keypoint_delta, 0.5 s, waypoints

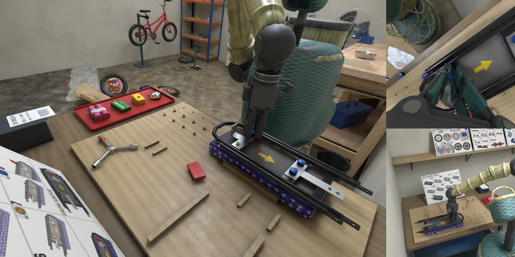R 189 321 481, 1 100 1, -15 1 -99, 13. Camera 415, 3 56 83, 100 -5 0

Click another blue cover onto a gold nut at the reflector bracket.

R500500500501500515497500485
